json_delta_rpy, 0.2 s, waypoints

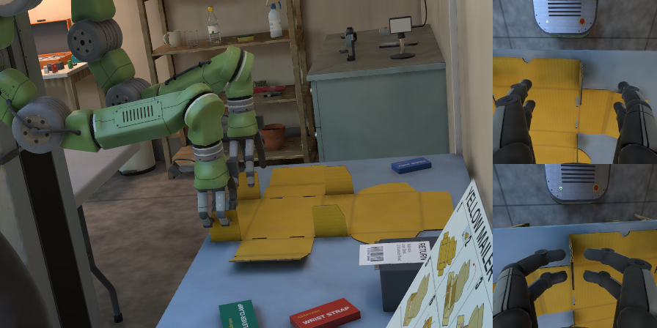R 386 -111 48, 0 13 -99, 1 99 13, 23, tips 18 -20 130, 18 20 130, -18 20 130, -18 -20 131. L 405 108 73, 0 -5 -100, 1 100 -5, 126, tips 19 74 147, 18 -74 147, -18 -74 147, -18 74 146. Base. Camera 766 -1410 594, -22 93 -30, 97 19 -13

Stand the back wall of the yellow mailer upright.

{"right": {"position": {"x": -19.6, "y": 0.5, "z": 0.3}, "rotation": {"roll": 2.5, "pitch": 0.1, "yaw": 0.0}, "thumb": {"thumb_x": 0.0, "thumb_y": -0.4, "thumb_z": 0.4}, "index": {"index_x": 0.0, "index_y": 0.1, "index_z": 0.1}, "middle": {"middle_x": 0.0, "middle_y": 0.1, "middle_z": 0.1}, "ring": {"ring_x": 0.0, "ring_y": -0.8, "ring_z": -0.2}}, "left": {"position": {"x": 29.6, "y": -25.6, "z": 20.4}, "rotation": {"roll": 2.5, "pitch": 0.3, "yaw": 0.1}, "thumb": {"thumb_x": 0.0, "thumb_y": 0.4, "thumb_z": 0.0}, "index": {"index_x": 0.0, "index_y": 0.1, "index_z": 0.1}, "middle": {"middle_x": 0.0, "middle_y": 0.1, "middle_z": 0.1}, "ring": {"ring_x": 0.0, "ring_y": -0.1, "ring_z": 0.1}}, "base": {"forward": 0.0, "left": -0.1, "turn_left": 0.0}}
